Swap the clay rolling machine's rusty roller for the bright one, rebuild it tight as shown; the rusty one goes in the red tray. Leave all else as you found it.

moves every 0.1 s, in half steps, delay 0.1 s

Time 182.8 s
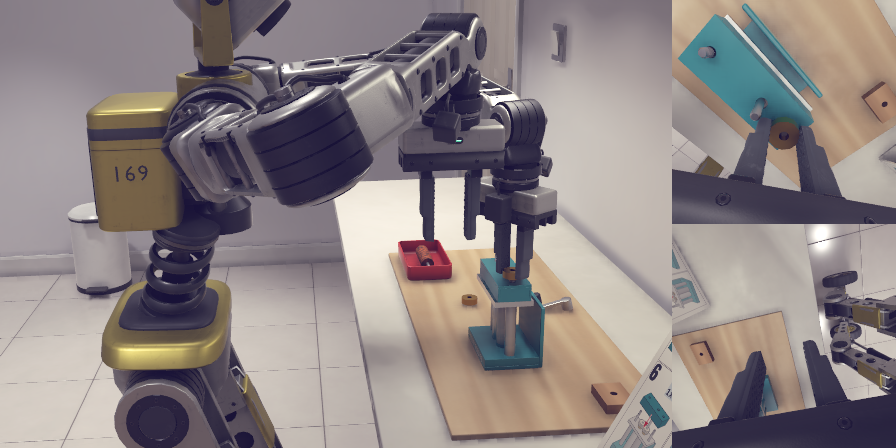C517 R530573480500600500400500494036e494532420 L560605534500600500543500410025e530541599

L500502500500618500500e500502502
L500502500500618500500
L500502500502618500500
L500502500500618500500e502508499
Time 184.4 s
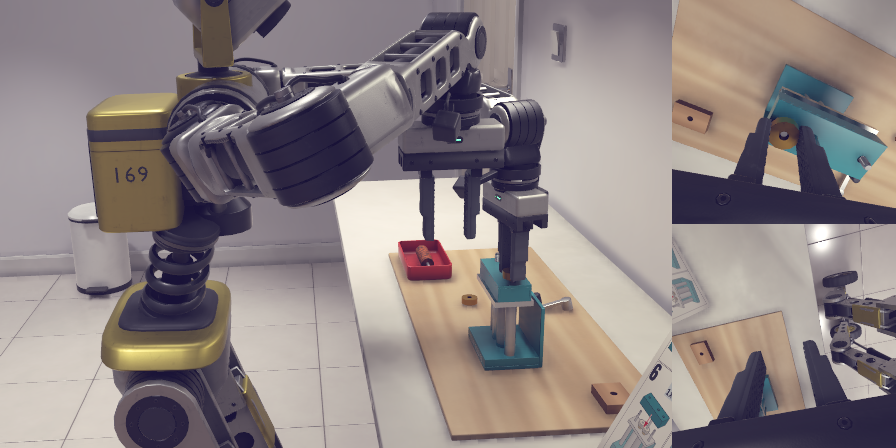C517 R530573480500600500400500494036e494533420 L560605534500600500496500600025e530544600

L500502500502618500500
L500502500502618500500e501502496
L500502500501610502500
L500502500500568500500
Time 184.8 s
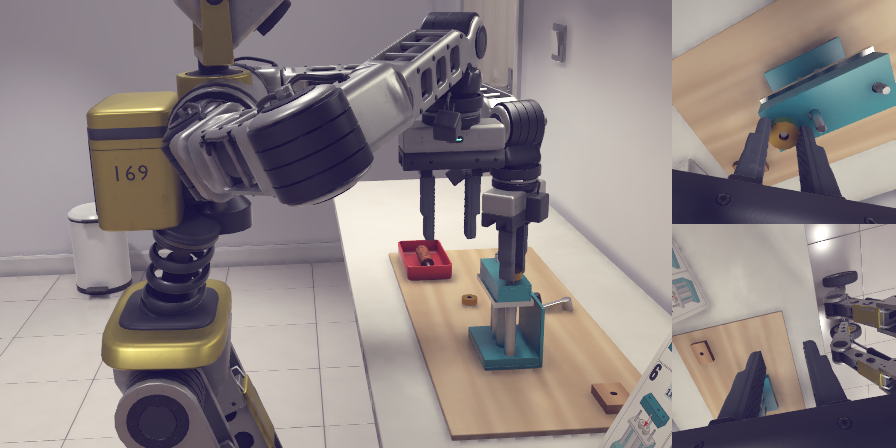C517 R530573480500600500400500494036e494532420 L560605534500600500573500568025e530545600

L500502500500524500500
hold
hold
L500502500500498500510
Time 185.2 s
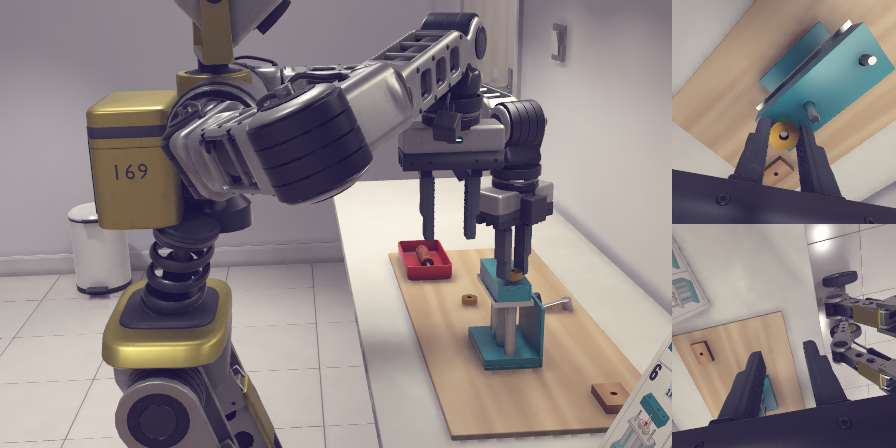C517 R530573480500600500400500495036e494532420 L560605534500600500580500560025e530545600

L500502500500498500506
hold
hold
L500500500500492500500
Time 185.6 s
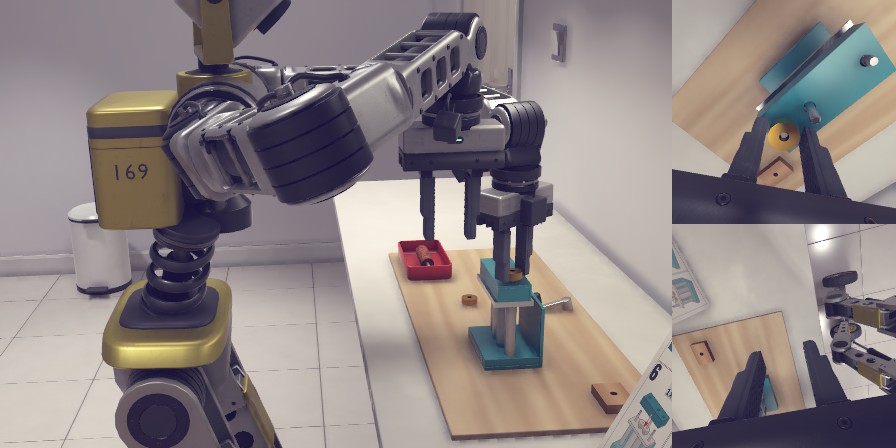C517 R530573480500600500400500495036e494532420 L560606534500600500580500560031e530546600

L500500500500450500500
L500500500500406500500e501496496
L500498500500386500500
L500498500500382500500e501496496
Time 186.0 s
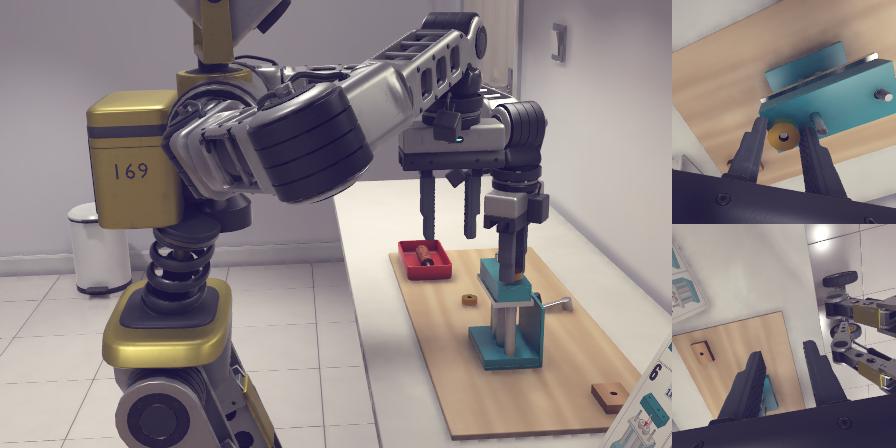C517 R530573480500600500400500494036e494532420 L560606534500600500544500590031e530545600

L500500500500380500500
L500500500500380498500e500496498
L500500500500382498500
L500500500500382500500e501496496
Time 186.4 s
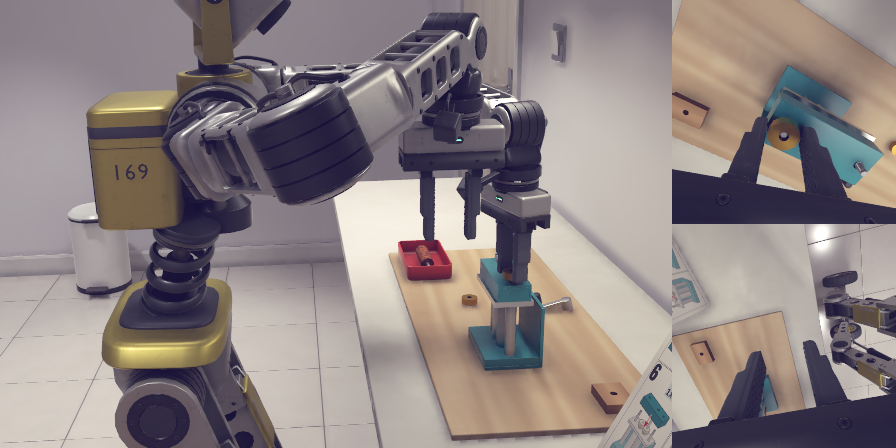C517 R530573480500600500400500494036e494532420 L560605534500600500447500585031e530545600

L500502500500382500500
L500500500500382500500e501496496
L500500500500380500500
L500500500500380500500e500494498
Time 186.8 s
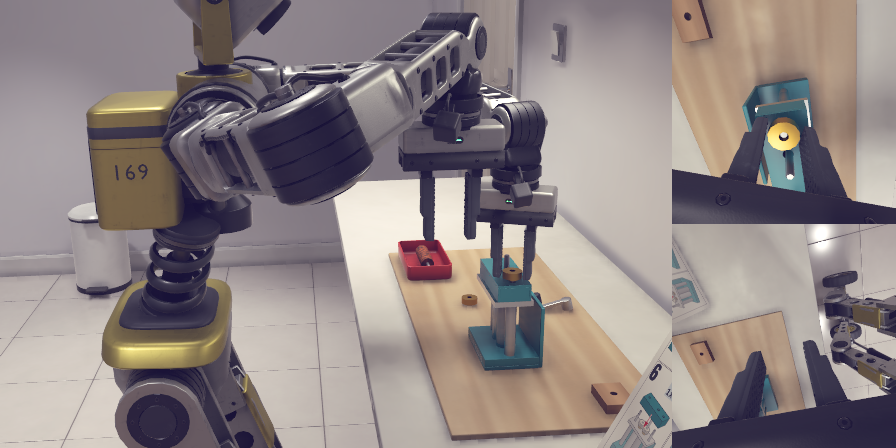C517 R530573480500600500400500494036e494532420 L560605534500600500401500511031e530544600

L500500500500382500500
L500500500500382498500e500494498
L500502500500382500500
L500500500500382500500e498490500
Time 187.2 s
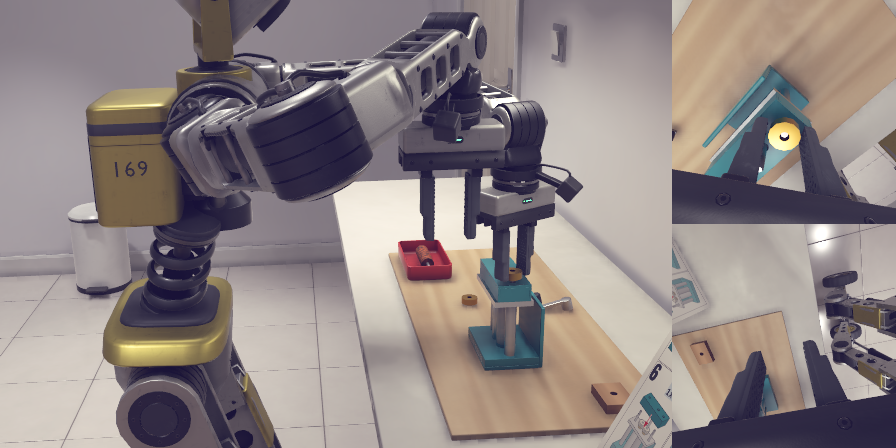C517 R530573480500600500400500494036e494531419 L560605534500600501422501437031e530543599

L500500500500380500500
L500498498500380498500
L500498500500382498500
L500500502500382500500e500492500
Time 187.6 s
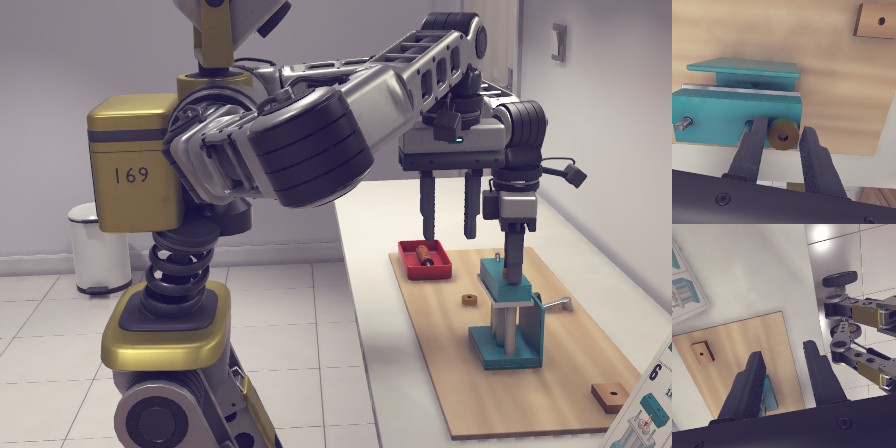C517 R530573480500600500400500494036e494533420 L560605534500600501512501401031e530542599

L500500500498382500500
L500500500498382500500
L500502500500380500500e499490498
L500500500500386500500
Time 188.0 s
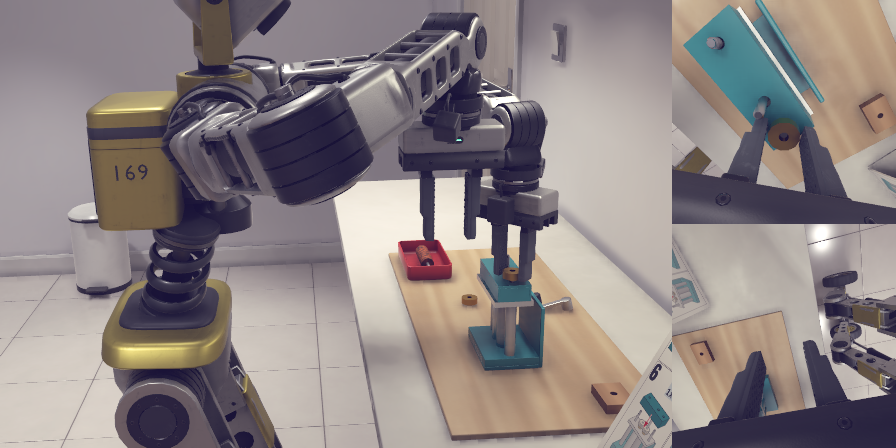C517 R530573480500600500400500494036e494533420 L560606534500600500585500447031e530540599

L500498500500420500500
L500498500500456500469
L500500500500482500500
hold
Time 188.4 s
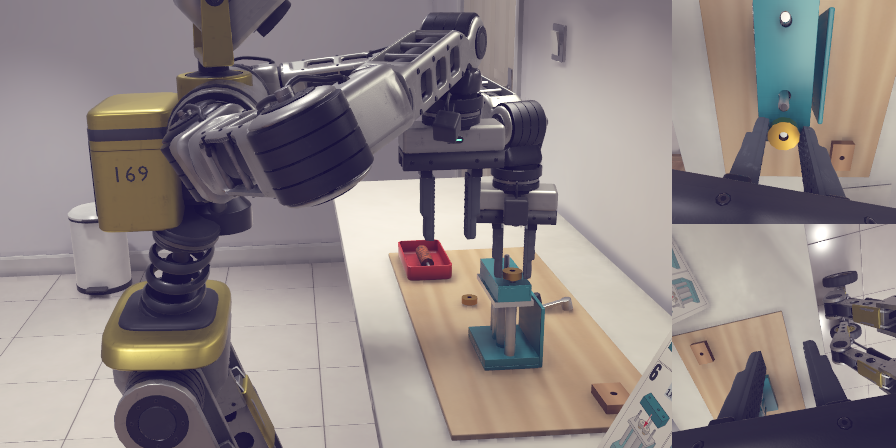C517 R530573480500600500400500494036e494533420 L560605534500600500599500486025e530539599

L500500500500500500500
L500500500500508500500
L500500500500550500500
L500500500500594500500
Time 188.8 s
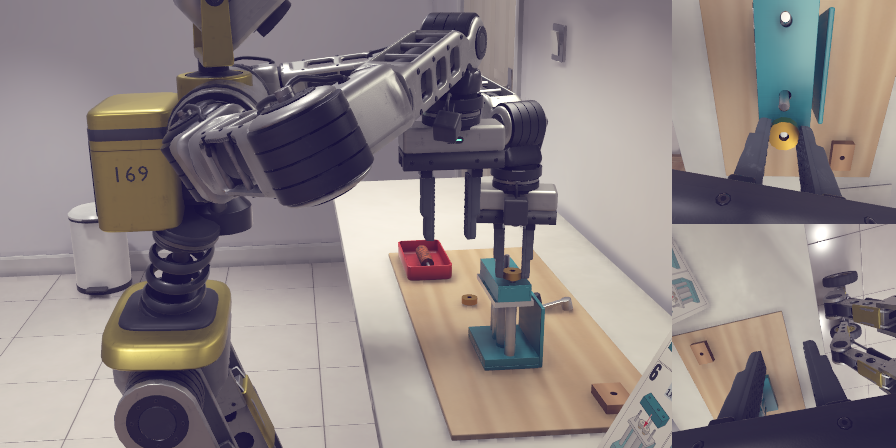C517 R530573480500600500400500494036e494533420 L560605534500600500595500470025e530540599

L500500500500614500500e500502502
L500500500500618500500
L500500500500620500500
L500500500500620500500e502508499
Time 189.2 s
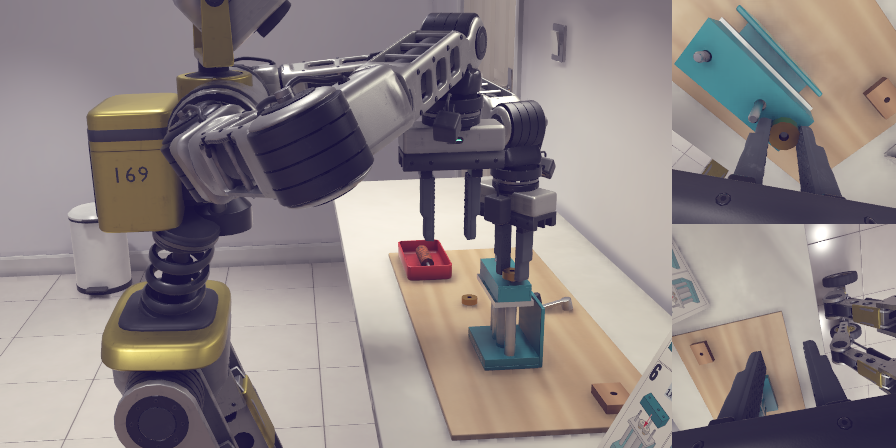C517 R530573480500600500400500494036e494533420 L560605534500600500548500412025e530541599

L500500500500618500500
L500500500500618500500e500500502
L500500500500618500500
L500500500500620502500
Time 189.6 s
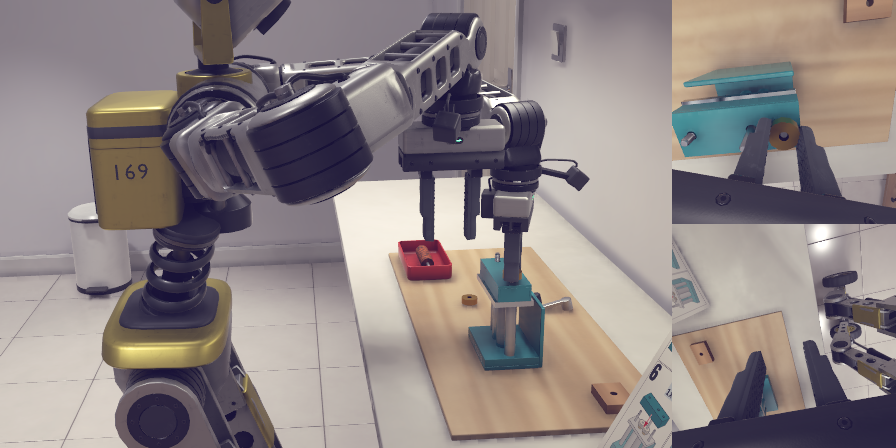C517 R530573480500600500400500495036e494532420 L560606534500600500462500408025e530542599

L500500500501620502500e501506496
L500500500500618500500
L500500500500618500500
L500500500500620500500e500500498
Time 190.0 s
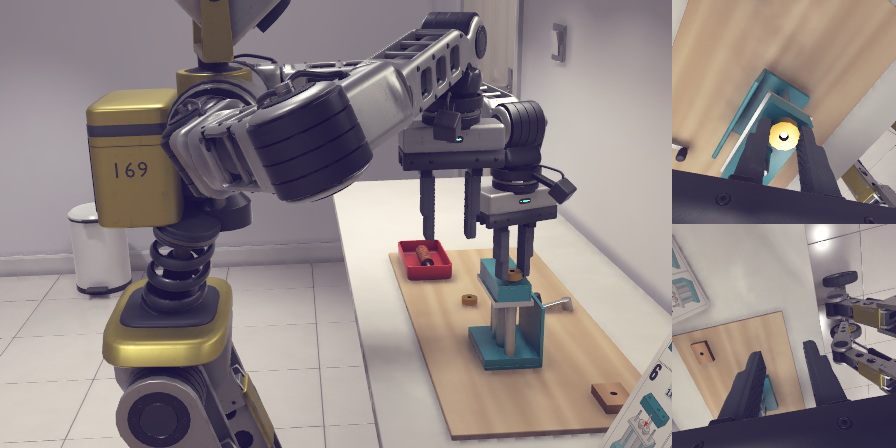C517 R530573480500600500400500494036e494532420 L560606534500600500404500473025e530543600

L500500500500620500500
L500500500500618500500
L500500500500618500500e500500502
L500500500502620500500
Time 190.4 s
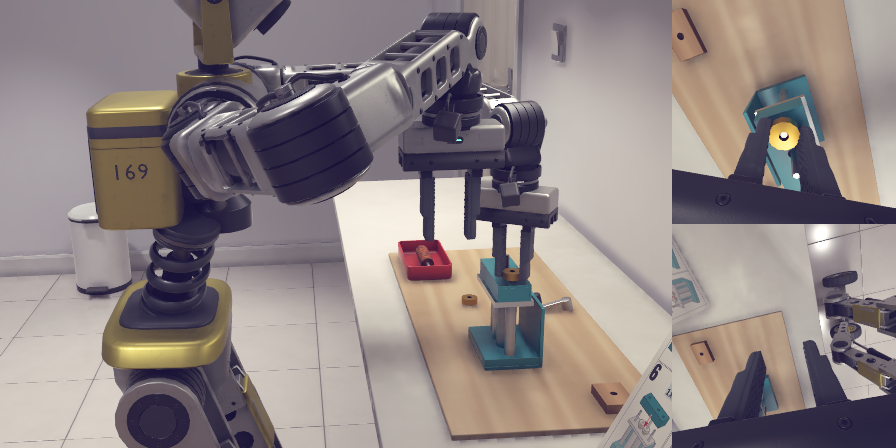C517 R530573480500600500400500494036e494532420 L560606534500600500419500558025e530544600

L500500500502620500500
L500500500500618502500
L500500500500618502500e500500498
L500500500502618500500
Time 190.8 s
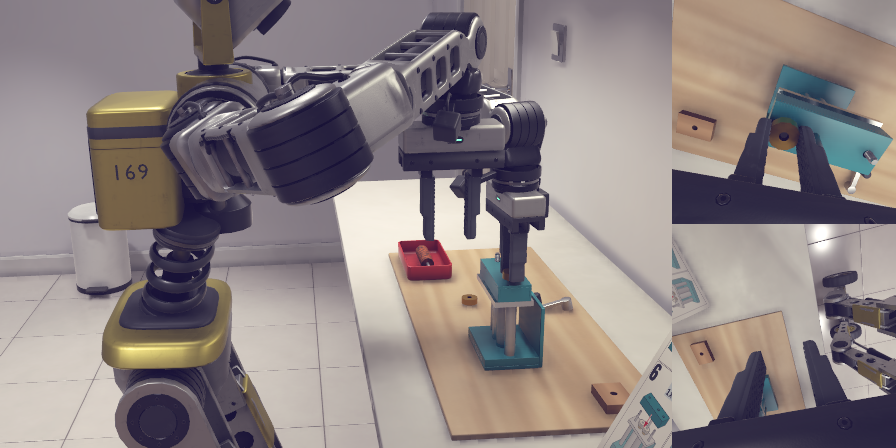C517 R530573480500600500400500494036e494532420 L560606534500600500506500600025e530545600

L500500500500620500500
L500500500500612500500e500498500
L500500500500568500500
L500500500500524500500
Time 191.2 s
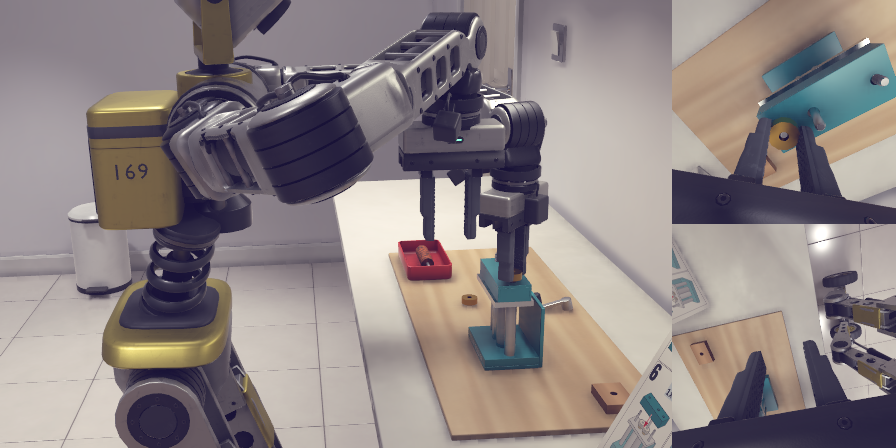C517 R530573480500600500400500494036e494532420 L560606534500600500570500571025e530545600

hold
hold
L500500500500500500510
L500500500500500500506
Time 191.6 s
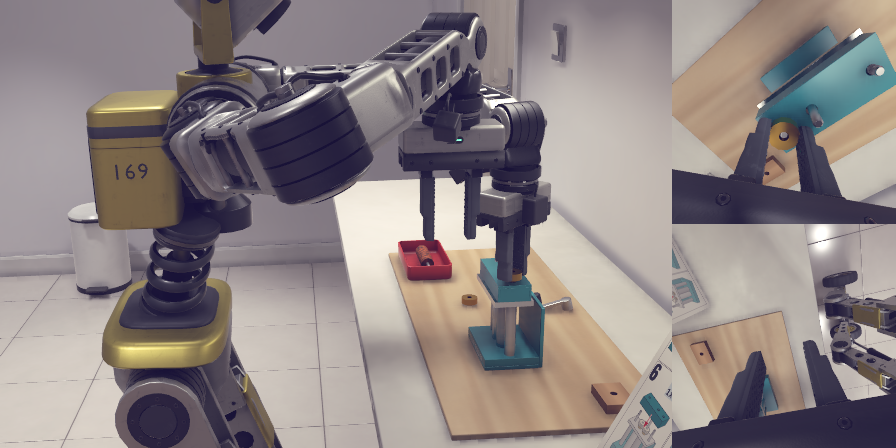C517 R530573480500600500400500494036e494532420 L560606534500600500573500568027e530545600

hold
hold
L500500500502492500500
L500500500500450500500
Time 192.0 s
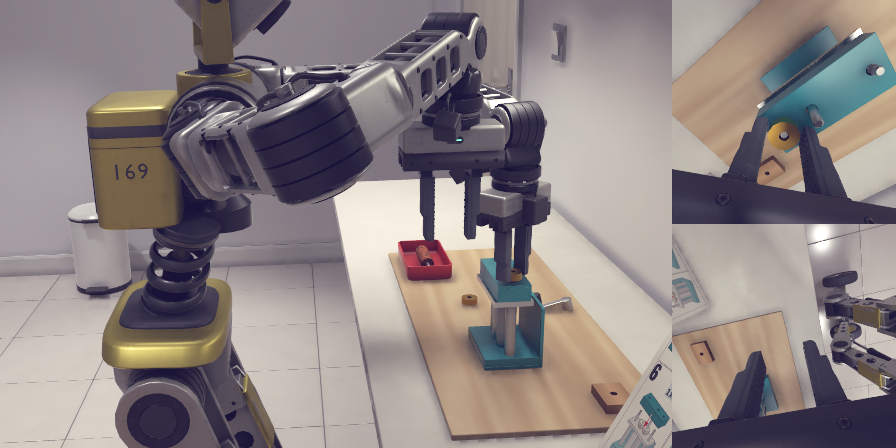C517 R530573480500600500400500494036e494532420 L560606534500600500573500568031e530545600

L500500500500406500500
L500500500500386500500e500500498
L500500500500382500500
L500500500500380500500e500496498
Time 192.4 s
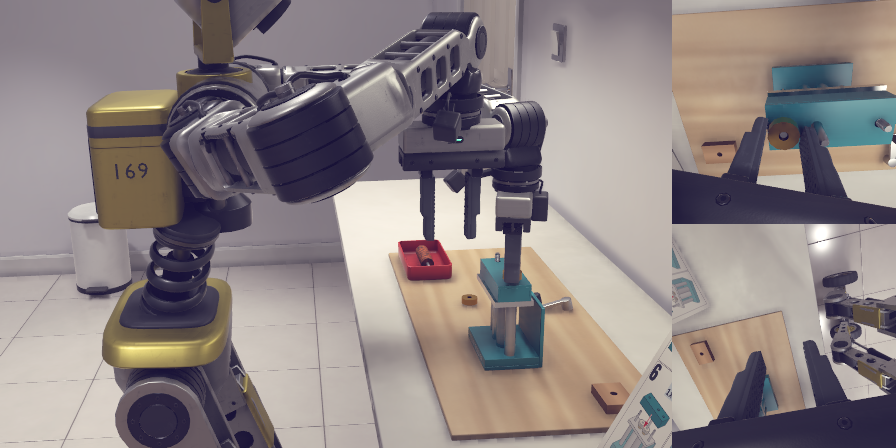C517 R530573480500600500400500494036e494532420 L560606534500600500501500600031e530545600

L500502500500380500500
L500500500500382498500e501494496
L500500500500382498500
L500500500500382500500
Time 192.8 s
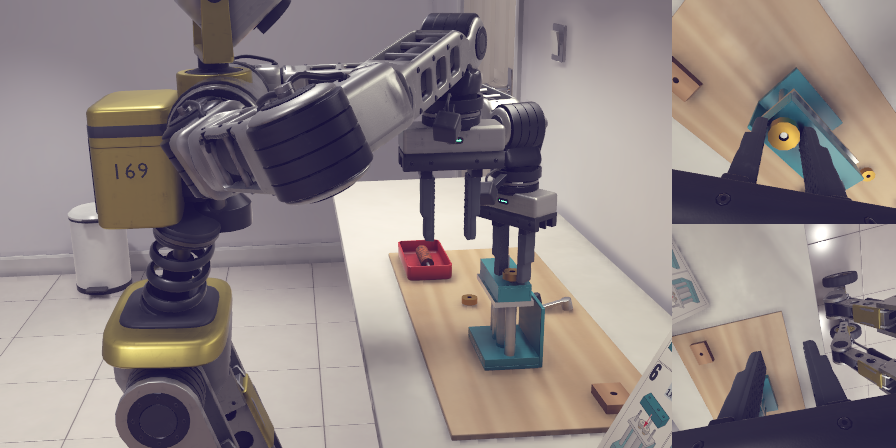C517 R530573480500600500400500495036e494532420 L560606534500600500430500571031e530545600

L500500500500380500500e501496496
L500500500500380500500
L500500500500382500500e501494496
L500500500500382500500
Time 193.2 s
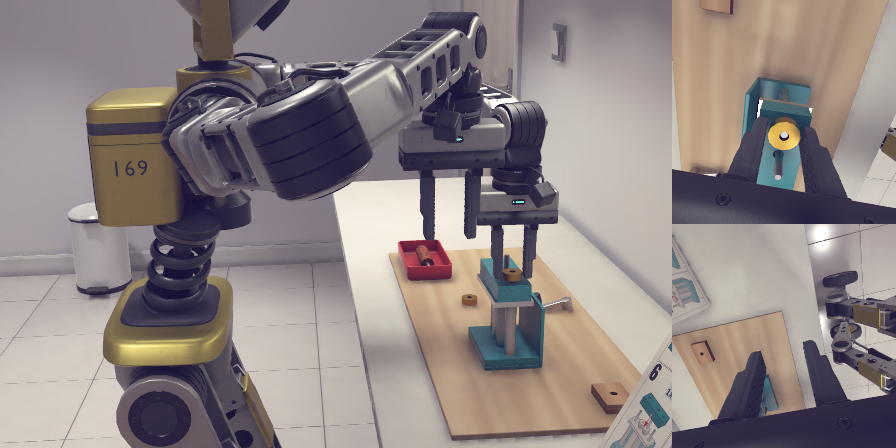C517 R530573480500600500400500494036e494531419 L560606534500600500401500489031e530544600

L500498500500382498500e500494498
L498500500500382500500
L500500500500380500500e498490500
L500502500500380500500
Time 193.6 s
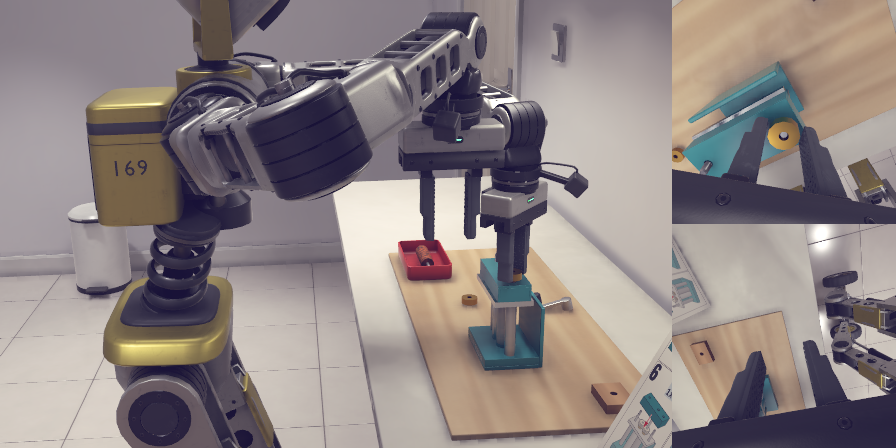C517 R530573480500600500400500495036e494532420 L560606534500600500456500410031e530542599

L500498500500382500500
L500498500500382498500
L500500500500382498500e500492498
L500502500500382500500
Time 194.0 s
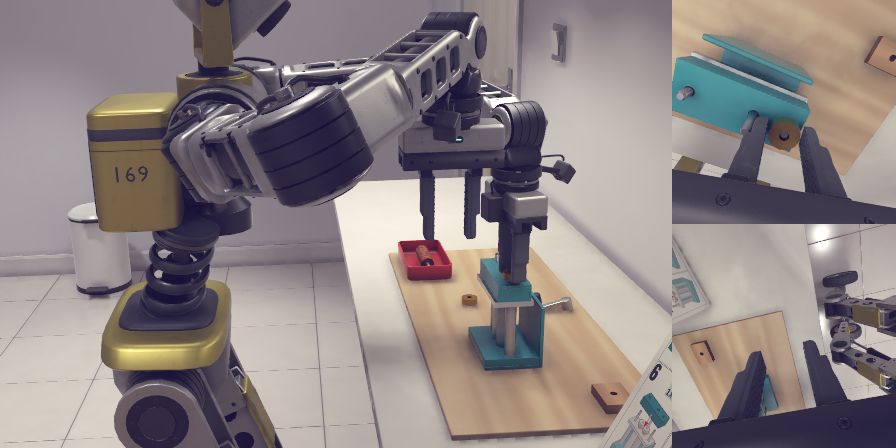C517 R530573480500600500400500494036e494532420 L560606534500600501543501410031e530541599

L500502500498380500500e500492500
L500502500500380500500
L500498500500388500500
L500498500500420498500e498488501
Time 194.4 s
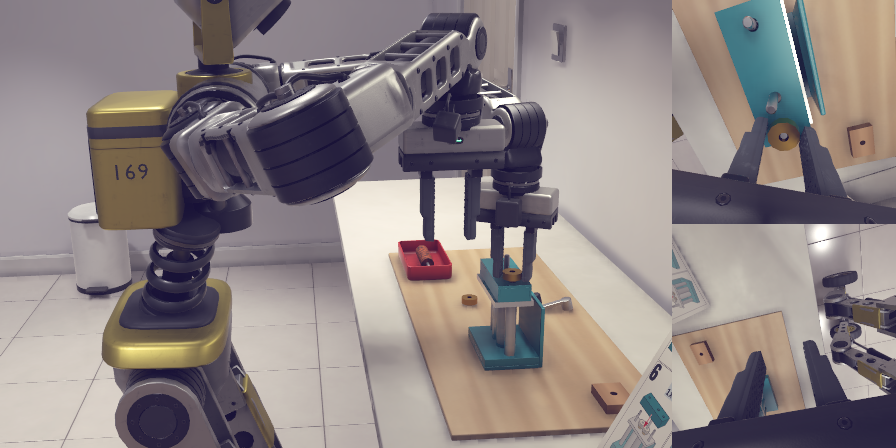C517 R530573480500600500400500494036e494532420 L560606534500600500597501476031e530540599

L500500500500456498469
L500500500500482500500
hold
hold
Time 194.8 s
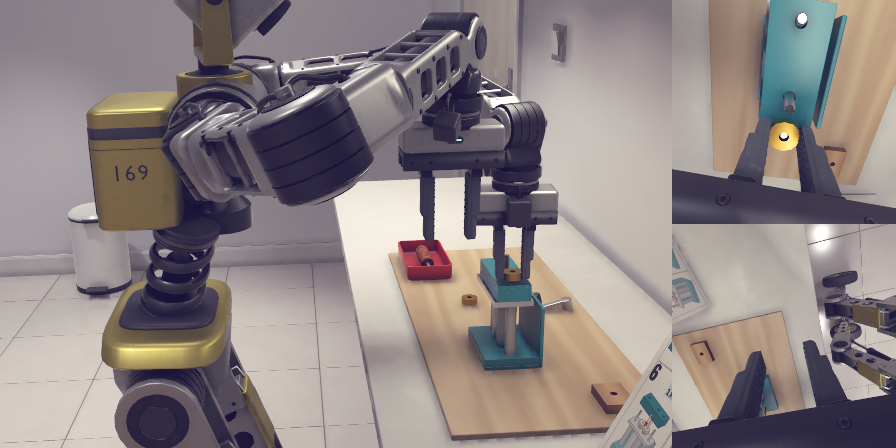C517 R530573480500600500400500494036e494532420 L560606534500600500600500496025e530539599

L500500500500508500500
L500500500500550500500
L500500500500594502500
L500500500500614502500e500504502
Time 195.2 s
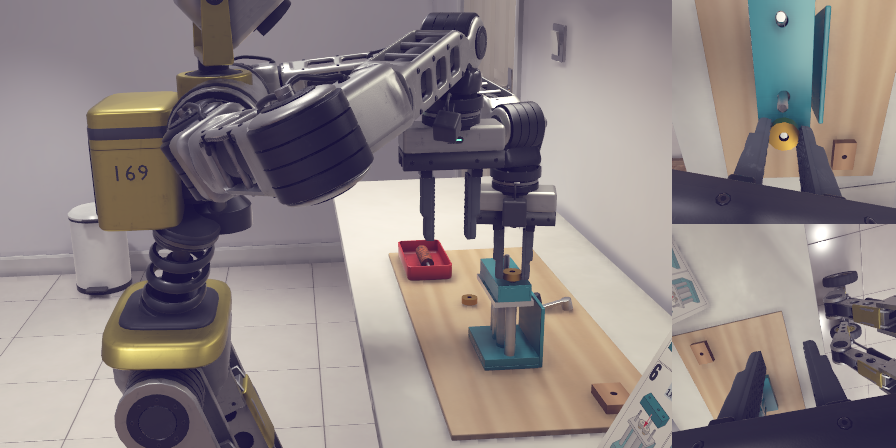C517 R530573480500600500400500494036e494532420 L560606534500600500596500471025e530540599

L500500500500618500500
L500500500500620500500
L500500500500620502500
L500500500502618500500e500502498
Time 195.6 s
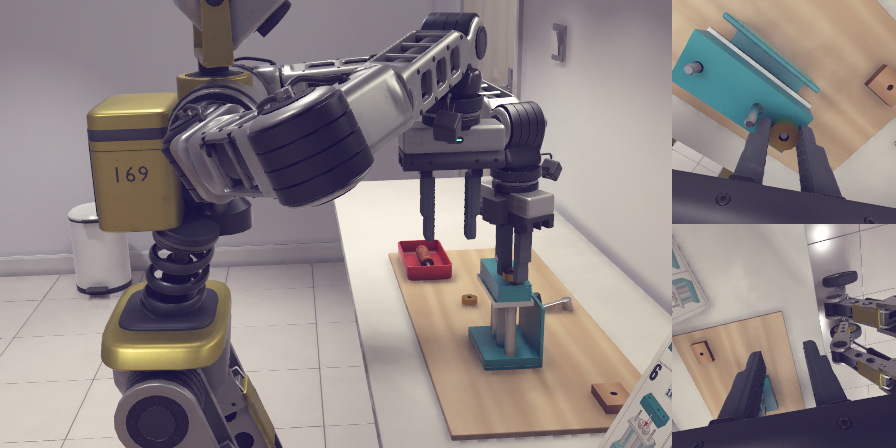C517 R530573480500600500400500494036e494533420 L560606534500600500537500407025e530541599

L500500500500618500500
L500500500500618500500
L500500500502620500500e501504496
L500500500502620500500
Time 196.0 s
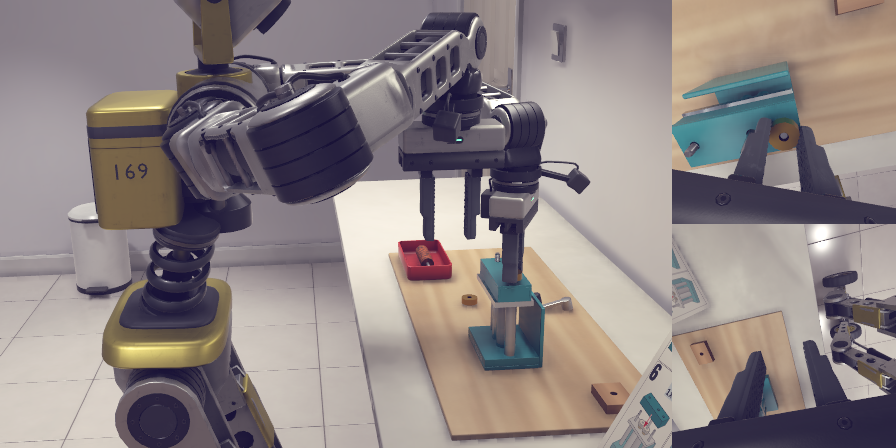C517 R530573480500600500400500494036e494532420 L560606534500600500441500419025e530543599

L500500500500618500500
L500500500500618500500e500502500
L500500500500620500500
L500500500500620500500
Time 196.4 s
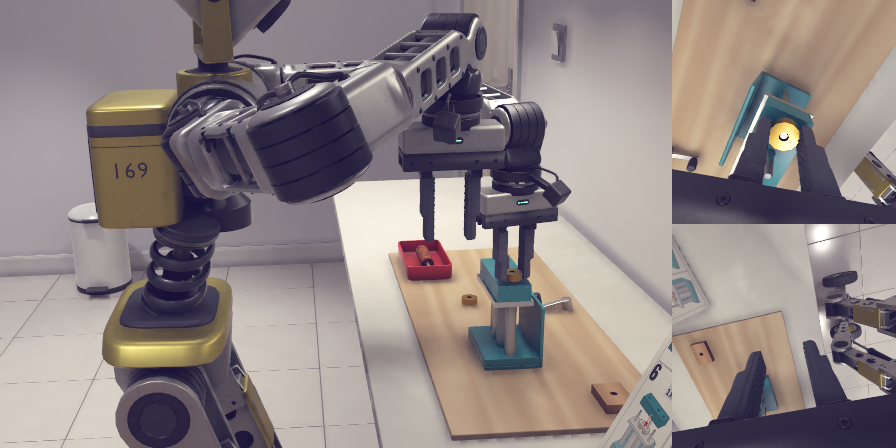C517 R530573480500600500400500494036e494532419 L560606534500600500401500484025e530544600

L500500500502618500500e501502496
L500500500502618500500
L500500500500620502500
Re500502502 L500500500500620502500e500500500
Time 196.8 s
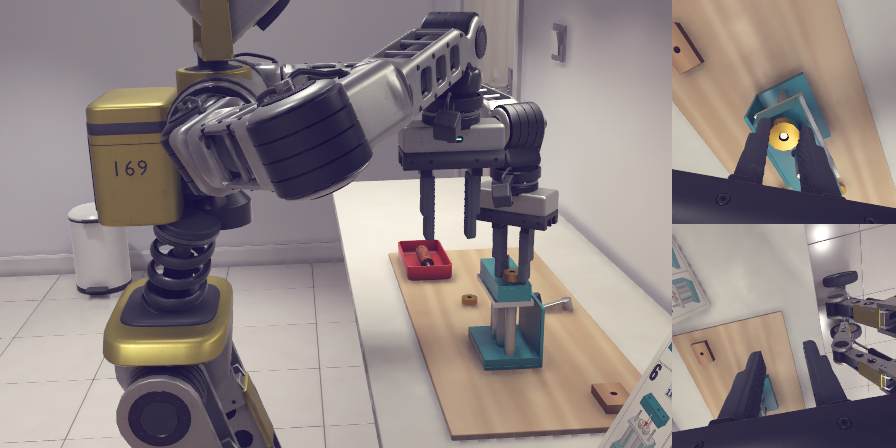C517 R530573480500600500400500494036e494531419 L560606534500600500426500568025e530545600

L500500500502618500500
L500500500500618500500
L500500500500620500500e500500500
L500500500500620500500
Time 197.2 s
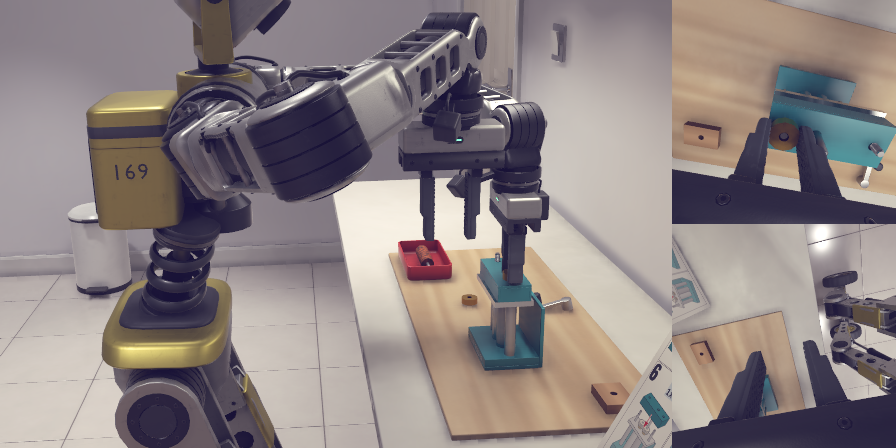C517 R530573480500600500400500494036e494532420 L560606534500600500507500600025e530546600

L500500500500610500500
L500500500500568500500
L500500500500524500500
hold
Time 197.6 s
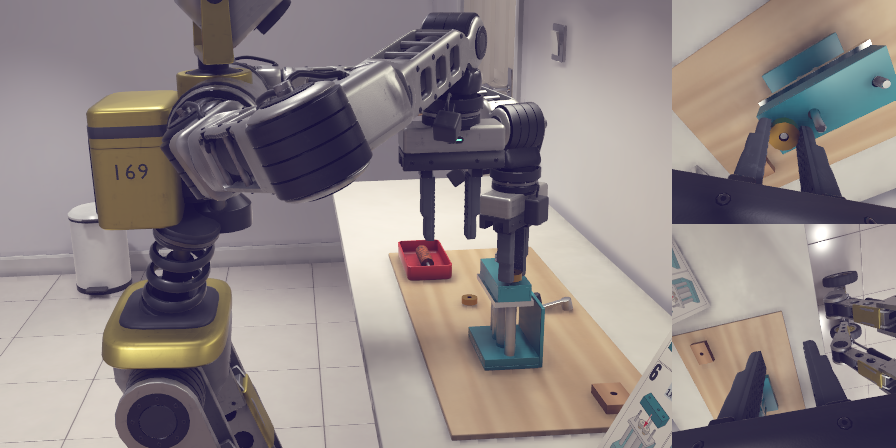C517 R530573480500600500400500494036e494532420 L560606534500600500565500576025e530546600

hold
L500500500500500500510
L500500500500500500506
hold
hold
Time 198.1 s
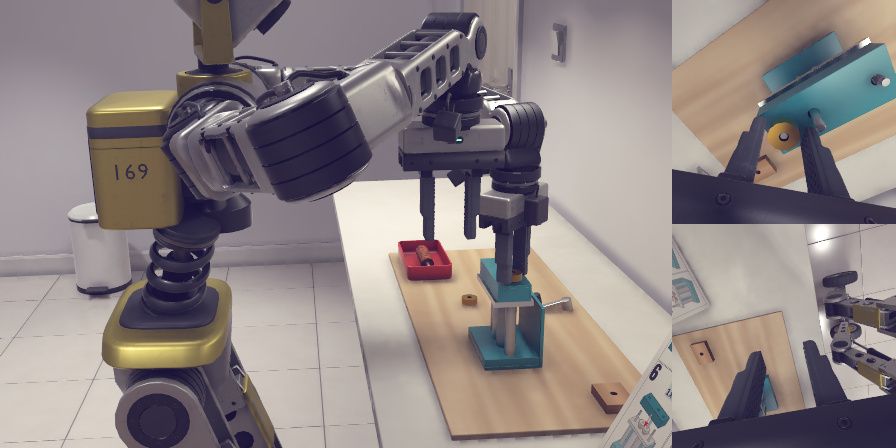C517 R530573480500600500400500494036e494532420 L560606534500600500566500575031e530546600

L500500500500492500500
L500500500500450500500e501496496
L500500500500406500500
L500500500500386500500e501496496
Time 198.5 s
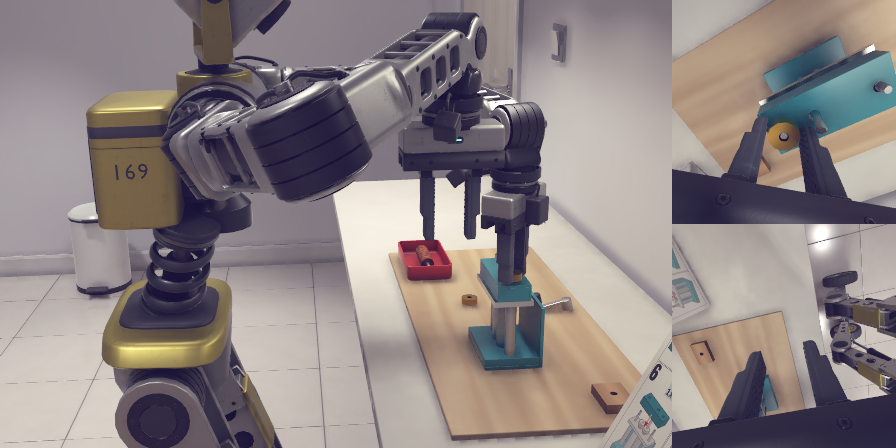C517 R530573480500600500400500494036e494531420 L560606534500600500544500590031e530546600

L500500500500382500500
Re500502500 L500500500500380500500e500494498
L500500500500380500500
L500498500500382500500
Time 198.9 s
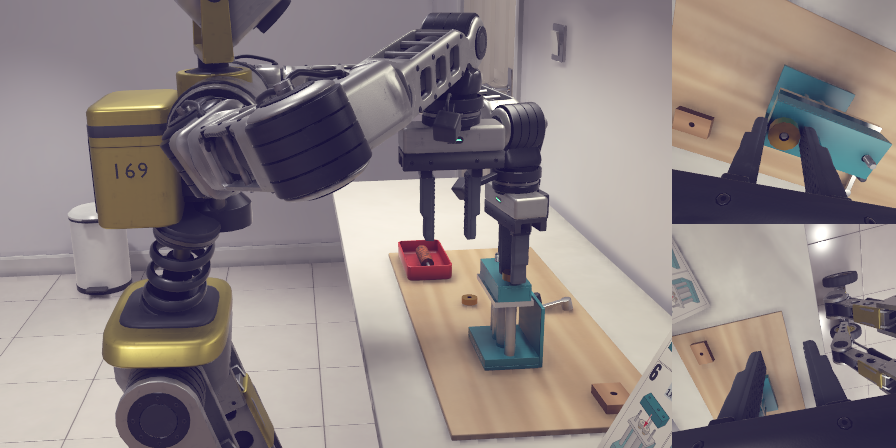C517 R530573480500600500400500494036e493532420 L560606534500600500468500595031e530545600

L500500500500382500500e501496496
L500502500500380500500
L500500500500380498500
L500500500500382500500e501494496
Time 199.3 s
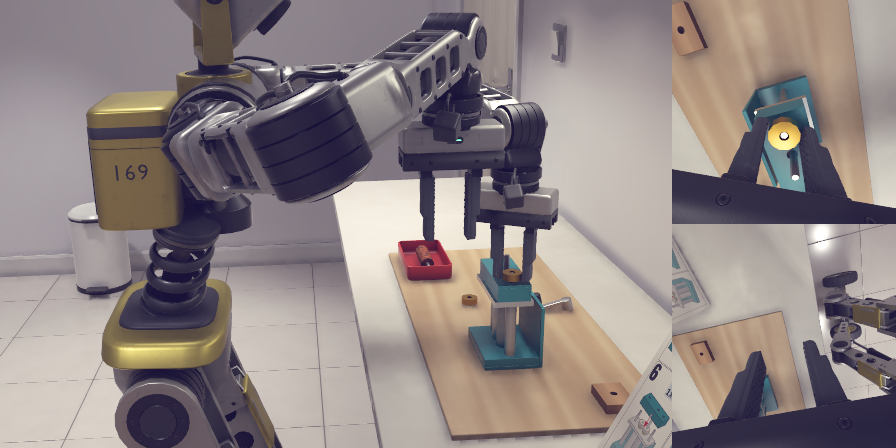C517 R530573480500600500400500494036e494532420 L560606534500600500406500534031e530544600

L500500500500382500500
L500500500500382500500
L498500500500382500500e501496496
L500500500500380500500
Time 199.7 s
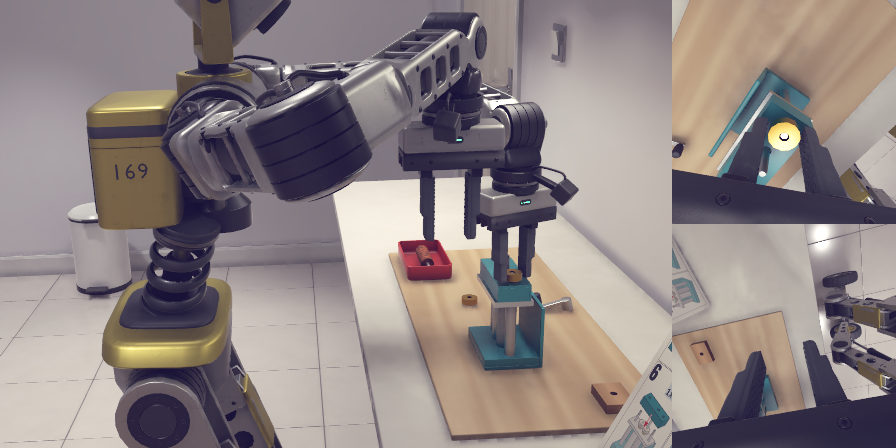C517 R530573480500600500400500494036e494531420 L560606534500600500421500439031e530543599

L500500500500380500500e501494496
Re502506500 L500500500500382500500
L500498500500382498500e500494498
L500500500500382500500
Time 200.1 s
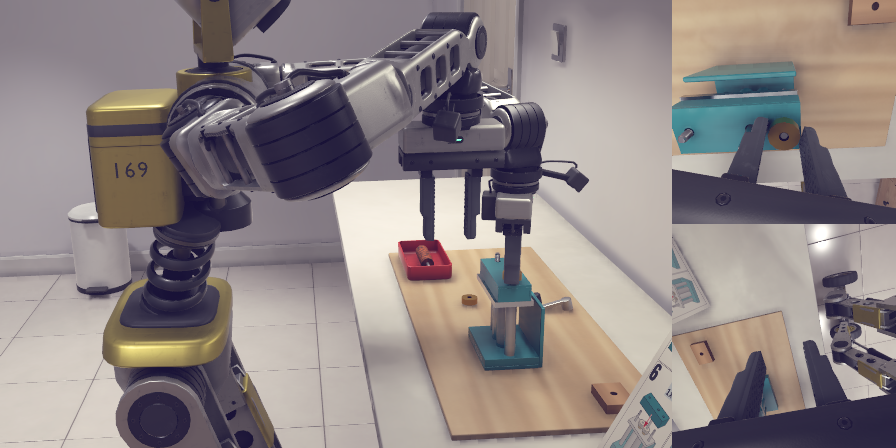C517 R530573480500600500400500494036e494532420 L560606534500600500499500400031e530542599

L500500500500382500500e498488501
L500502500500382500500
L500498498500382498500
L500498500500380498500e500494498
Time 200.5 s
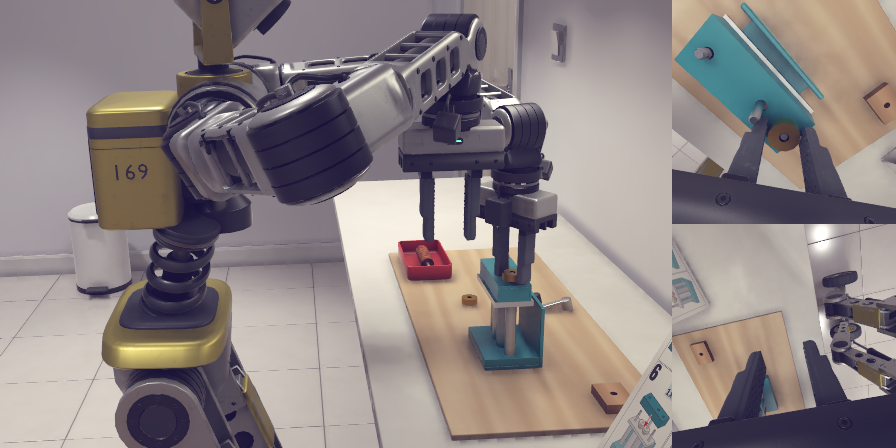C517 R530573480500600500400500494036e494532420 L560606534500600500570501428031e530541599

L500500500500386500500
L500500500500420500500
L500502500500456500469e498490500
L500500500500482500500
